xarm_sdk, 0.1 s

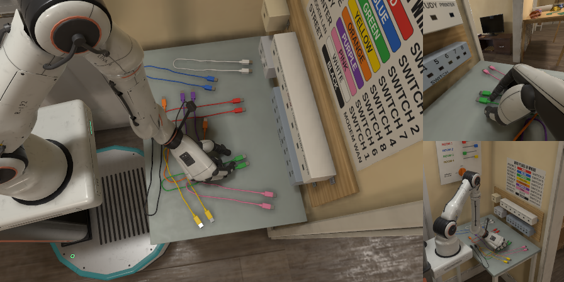R 553 -40 20, 67 8 -74, 9 -100 -2, 7, tips 22 46 177, 22 87 178, 9 62 105, -14 57 94, -30 55 84. Camera 451 -270 920, 7 32 -95, 97 -24 -1
arm.set_servo_cartesian([553.3, -39.7, 19.7, -178.2, -42.7, 4.1])
arm.set_gripper_position(47)
arm.move_thumb(21.7, 45.6, 176.7)
arm.move_index(22.3, 86.9, 178.2)
arm.move_middle(9.3, 61.7, 105.2)
arm.move_ring(-14.3, 57.2, 93.6)
arm.move_little(-30.5, 55.5, 84.4)

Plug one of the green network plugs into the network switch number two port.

arm.set_servo_cartesian([553.5, -43.6, 20.0, -178.0, -42.5, 4.0])
arm.move_thumb(21.2, 45.8, 176.7)
arm.move_index(21.5, 86.6, 178.4)
arm.move_middle(9.2, 61.3, 105.0)
arm.move_ring(-14.4, 57.8, 93.0)
arm.move_little(-29.5, 54.9, 83.6)
